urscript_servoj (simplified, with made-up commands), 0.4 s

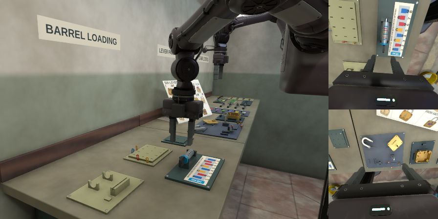R joints -18 131 24 117 -70 34 139, 417 -315 287, 0 0 -100, 0 -100 0, 110. L joints 104 66 -114 120 -77 -1 52, 396 282 117, 0 0 -100, -100 1 0, 44. Torso joints 789. Base. Camera 185 856 325, 42 -89 -19, -90 -43 3
right: servoj([-0.3214, 2.2945, 0.4249, 2.0449, -1.2209, 0.5963, 2.4284])
right: rq_move(0)
left: servoj([1.8142, 1.1496, -1.9942, 2.0880, -1.3426, -0.0166, 0.9032])
left: rq_move(153)
set_torso([0.789])
set_base([0.000, 0.000, 0.0000])

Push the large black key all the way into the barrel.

right: servoj([-0.3185, 2.2960, 0.4258, 2.0438, -1.2234, 0.5997, 2.4272])
left: servoj([1.8825, 1.1482, -2.0483, 2.0979, -1.3386, 0.0106, 0.9087])
set_torso([0.787])
set_base([0.000, 0.000, -0.0004])
